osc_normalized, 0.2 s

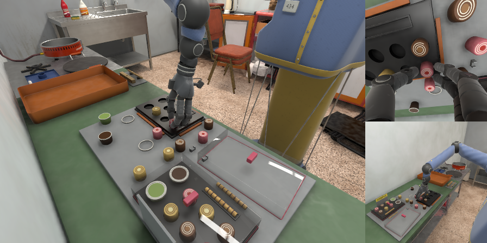R 733 -77 64, 27 -5 -96, 20 98 0, 35, tips 0 -30 176, 15 28 178, -15 28 178. Camera 1048 423 490, -46 -66 -60, -81 59 -2

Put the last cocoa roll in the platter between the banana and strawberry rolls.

[-0.032, 0.018, 0.076, 0.028, 0.028, -0.042, 0.53, 0.000, 0.000, 0.000, 0.000, 0.000, 0.000, 0.000, 0.000, 0.000]
